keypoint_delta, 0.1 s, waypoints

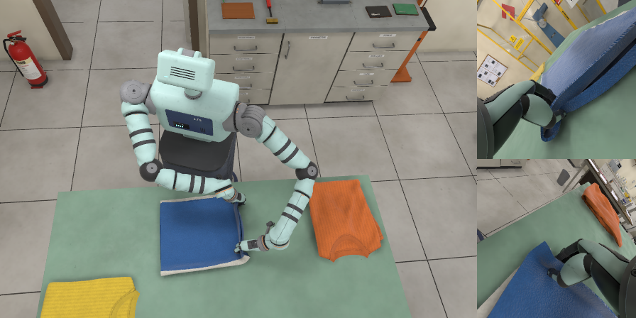R 70 1456 591, -22 97 -2, 97 22 8, 2, tips 14 35 101, 17 49 104, 4 50 105. L 99 1456 381, -26 97 -5, 95 26 16, 2, tips 14 -35 102, 18 -49 104, 4 -49 104. Base. Camera 2289, 5 87 49, 100 -6 0

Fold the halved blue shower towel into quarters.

R497504499504500500495498499t504528483i499477488m500487494 L500503499495498501503500502t503471483i498522489m501511495 B500500500
